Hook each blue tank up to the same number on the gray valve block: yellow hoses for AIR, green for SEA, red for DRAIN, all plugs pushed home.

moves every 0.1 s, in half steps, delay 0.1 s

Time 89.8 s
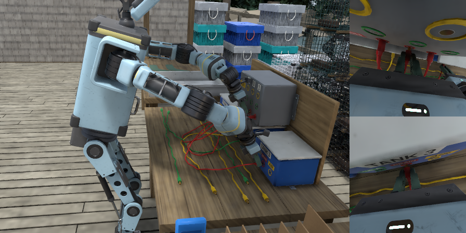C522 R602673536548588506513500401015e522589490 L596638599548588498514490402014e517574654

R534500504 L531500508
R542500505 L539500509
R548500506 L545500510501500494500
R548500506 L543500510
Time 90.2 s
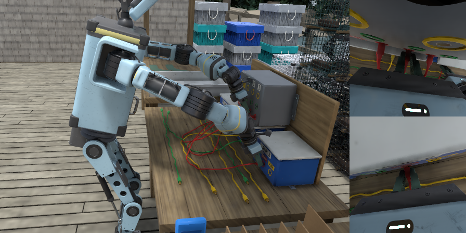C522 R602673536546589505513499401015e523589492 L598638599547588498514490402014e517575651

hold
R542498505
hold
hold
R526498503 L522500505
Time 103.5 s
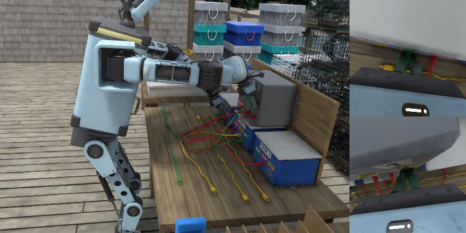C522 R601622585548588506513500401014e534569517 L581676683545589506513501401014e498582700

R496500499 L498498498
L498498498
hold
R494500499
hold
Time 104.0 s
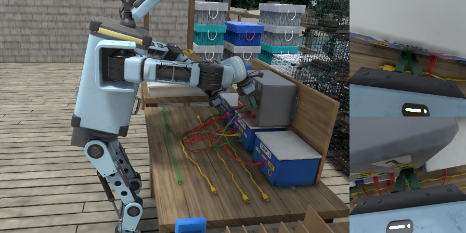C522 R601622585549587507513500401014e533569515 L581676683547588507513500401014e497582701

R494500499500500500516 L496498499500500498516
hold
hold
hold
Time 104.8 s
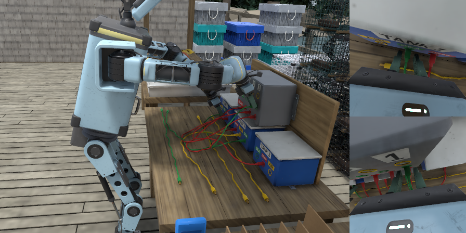C522 R599620584549587507513500401030e533568514 L580674682548588507513500401030e496581702

R431466475500502500497 L437454502500498500497
R422476468500508500500 L429460505500490500500
R420492463500514502500 L433472505500480500500e461480535
R427504460498524502500 L438480508500470500500
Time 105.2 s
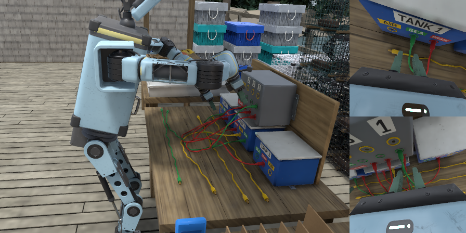C522 R584614578550586505510500400027e532565504 L566665683547588509519500402027e487575712

R433510459498534500500 L442484509500466500500
R437518457500536500500 L440490510500466502500
R440522454500536502500 L440490512500466502500
R444526452500536502500 L442492513500466500500
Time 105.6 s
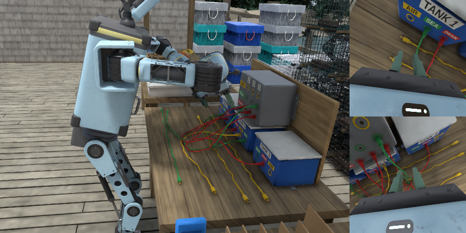C522 R570617569550586493485500401027e530565497 L553662685543588521543500410027e480573717

R446530453500538500500 L441492516502464500500
R448532453498538500500 L443492519502464500500
R448534451498536500500 L443494521500466500500
R452534451500536500500 L442498525500466500500
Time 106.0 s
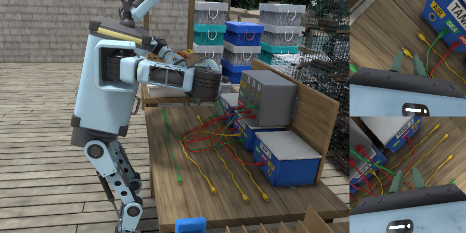C522 R558624558545587479458500409027e528569493 L540660689536587532566501424027e475574721

R452536451500536500500e492510483 L442498527500464500500e478496513
R452538451500536500500e496490487 L444498527500464500500
R454538452500536500500e496486487 L446498529500466500500
R454538450500536500500e494494485 L443500531502466500500
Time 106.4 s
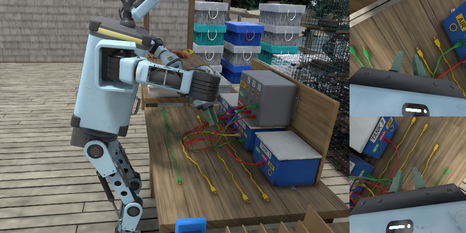C522 R547632547538587468435500424027e526571489 L527659695527587541583500445027e469574724

R452540449498536502500e494498485 L443500531502466500500
R454540452500536502500e490508485 L445502531500466500500
R456540452500538500500 L447502533500464500500
R454544452500536500500 L447506535500464500500
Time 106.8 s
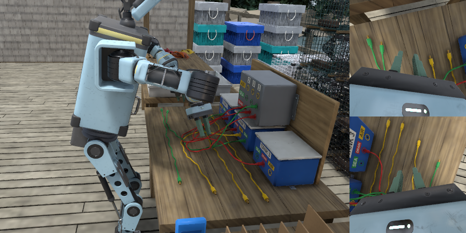C522 R537641536527587458416500445027e524571486 L514659702515587547595500469027e462574726

R454544454500536500500 L449506536500466500500
R453544456498536500500 L447506533500466500500
R455546458498536500500 L447510531500466500500
R457548460500536500500 L447514531500466500500
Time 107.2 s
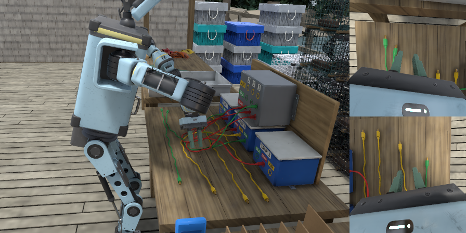C522 R527651526514586452404500471027e520578480 L503661710502587549600500495027e455574729

R455552460500532500500 L448520529502466500500
R453560460500520500500 L444532529502476500500
R453566461 L440542528500488500500
R459562470 L449546522
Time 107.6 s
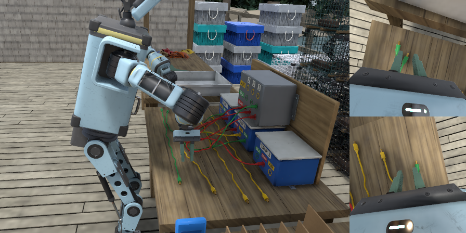C522 R517664517505586450400500490027e514585474 L491667716492587549599500516027e448574730

R468554482 L462546513
R479538491e496514501 L477536505
R488524496 L490522501
hold
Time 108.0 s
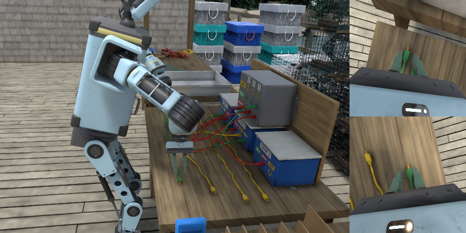C522 R511674513505586450401500490027e511590473 L483675719492587549599500517027e445576731

L498502498
hold
R500500500
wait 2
R500506502 L500508502
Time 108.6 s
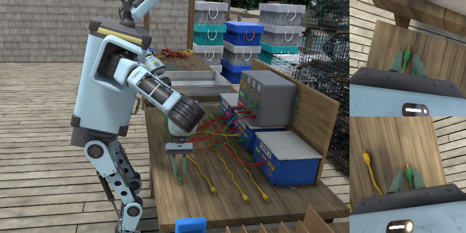C522 R510675513505586450401500490027e511591473 L483676718492587549599500517027e445576730

R501514504 L500514502500504500500
R501524504502502500500 L502522502500506502500
R499528504 L501528504502506500500
R500528502502502498500 L500528502502504500500
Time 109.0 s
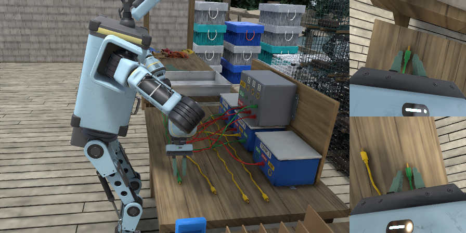C522 R511678514504587450400500491027e511593474 L483679719492587549599501515027e446578730

R500526500 L500526500500502500500
R500520500 L502518498e517504496
R500514500 L500512500
hold
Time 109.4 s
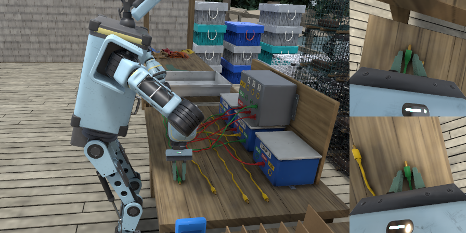C522 R511684514504587451400500492027e511595475 L483684719493586550599500513027e450580729

hold
R500506500500500502473 L498504500500500500473
hold
hold
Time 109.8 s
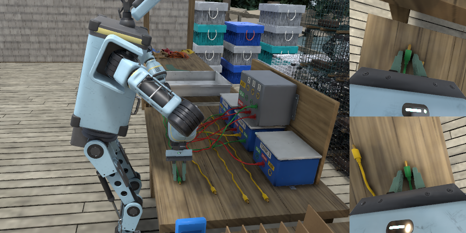C522 R511684514505587451400501492023e511596476 L483685719493586550599500513025e450580729

hold
hold
hold
R496494499 L504488499
R496480501 L507470495
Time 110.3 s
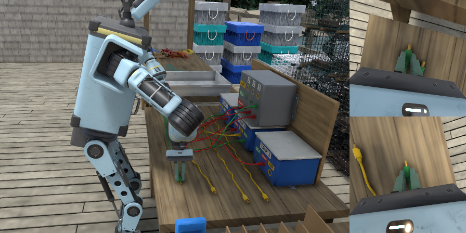C522 R511684514505587451400501492014e511596476 L482685719493586550599500513014e450580729

R505460505502494500500 L514442488500504500500
R511448509502486498500 L523424479500508500500
R519448513502478498500 L538420469498518500500
R522454515502472498500 L554428459498526500500
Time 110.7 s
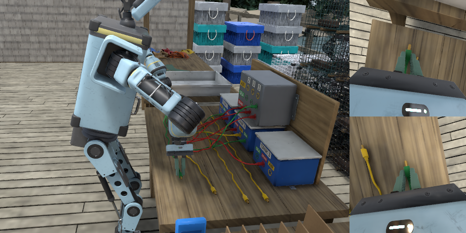C522 R512676515507587452401501486014e511592474 L486673716495586550600500509014e446576730

R528456516503470496500 L567436450498530500500
R532462518504472497500 L574450447498532500500
R536466521504472499500e510468499 L580460444500532498500e560494488
R538470521504470499500e512468502 L580466442498530498500e569494483
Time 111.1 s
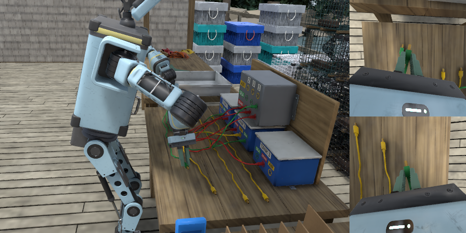C522 R518666519519588457406504465014e513586473 L500659706507587548599499487014e451574730

R542474522504470499500 L579468438498530498500
R544476522504472497500 L573472433498530498500
R546478522504472497500 L568468426498530498500
R546484522504472499500 L561470421498530500500
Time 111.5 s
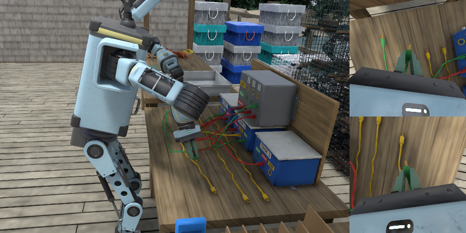C522 R527660524530589465417507445014e515579473 L517652692519587545593497464014e466573725

R547486524504472497500 L555468417498532498500
R547488524504470497500 L552468414496532497500e561486464
R547490524504470497500 L546466411496532497500
R547492524504470497500 L542466409498530498500
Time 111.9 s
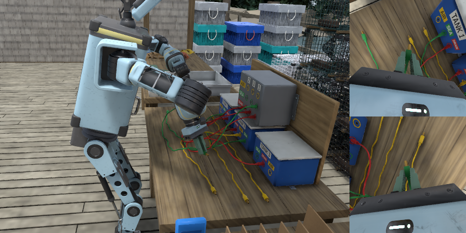C522 R537656529538589476431510428014e515575472 L530645674530588537582496443014e480571718

R547494524504470499500 L539466406498530500500
R547496524504472499500 L536466408498532500500
R547498524504472497500 L532468407498532498500
R547502524504470497500e505486507 L529468405498530498500
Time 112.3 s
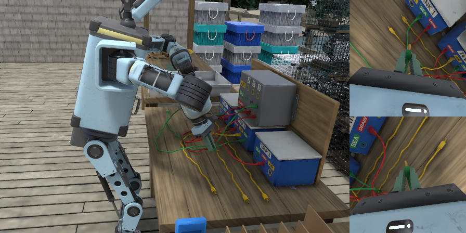C522 R548655535544589488449513415015e516572472 L539637653539588528566494425014e492568708

R547506522504470497500 L527468403498530498500
R547508522504472499500 L529466403496530497500
R546514522504472499500 L531468403496532499500e538480444
R544516522504470497500 L535468406498532498500e536478442
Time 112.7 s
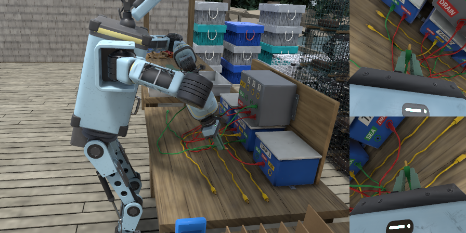C522 R558656540548588501470517406015e517570474 L545630632545588516547492412014e503565696

R542520520504470497500 L536470408498530498500
R540526519504470499500 L540472408498530498500
R540526519504470499500 L550474412498528498500
R538530517503472496500e506516513 L561482421498522500500
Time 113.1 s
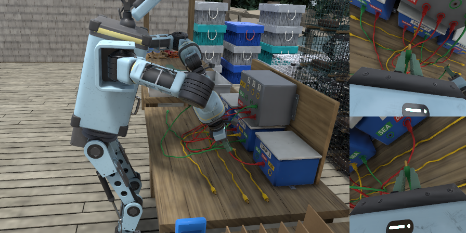C522 R568660545548587514493520402015e519571476 L553623611549587504525491404014e510561683

R540532515503476496500e506526515 L576492443498512500500
R546532516504480499500e513520526 L589502465
R556534517502488500500e525514544 L595512486
R564532517 L593514500
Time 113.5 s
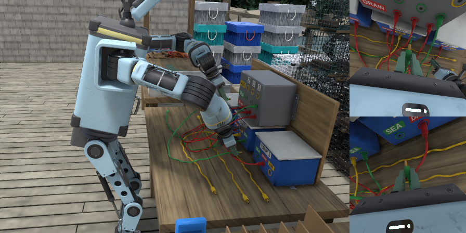C522 R577667548546585525512523403015e521575480 L570621597549587499514490402014e515562670

R559526514 L580516506
R551514511e515514538 L566510507
R535508507e507516523 L544506506
R520504503e501514510 L526504505
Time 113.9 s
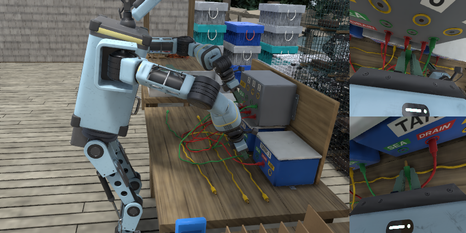C522 R591673552545585526513523404015e526578491 L587624597549587498514490402014e516565661

hold
R502500500
L500502502
hold
